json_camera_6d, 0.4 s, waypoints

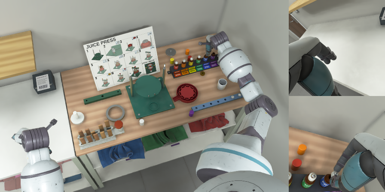R 411 -288 1698, 1 53 85, 14 -84 53, 3, tips 22 43 153, 24 76 155, 9 56 78. L -494 222 1189, 1 54 84, 91 34 -23, 119, tips 21 14 152, 30 -130 154, 6 -130 154. Base. Camera 1406, -1 -54 -84
{"right": {"position": [0.411, -0.288, 1.698], "rotation": [-0.990, -0.113, 0.082, 0.139, -0.838, 0.528], "gripper": 0.003, "thumb": [0.022, 0.043, 0.153], "index": [0.024, 0.076, 0.155], "middle": [0.009, 0.056, 0.078]}, "left": {"position": [-0.494, 0.222, 1.189], "rotation": [0.415, -0.772, 0.482, 0.910, 0.343, -0.234], "gripper": 0.119, "thumb": [0.021, 0.014, 0.152], "index": [0.030, -0.130, 0.154], "middle": [0.006, -0.130, 0.154]}, "base": [0.000, 0.000, 0.000]}

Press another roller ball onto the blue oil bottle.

{"right": {"position": [0.411, -0.281, 1.710], "rotation": [-0.990, -0.113, 0.081, 0.139, -0.839, 0.526], "gripper": 0.000, "thumb": [0.024, 0.054, 0.150], "index": [0.026, 0.066, 0.152], "middle": [0.009, 0.056, 0.078]}, "left": {"position": [-0.494, 0.222, 1.188], "rotation": [0.415, -0.772, 0.482, 0.910, 0.343, -0.233], "gripper": 0.119, "thumb": [0.021, 0.013, 0.152], "index": [0.030, -0.130, 0.154], "middle": [0.006, -0.130, 0.154]}, "base": [0.000, 0.000, 0.000]}
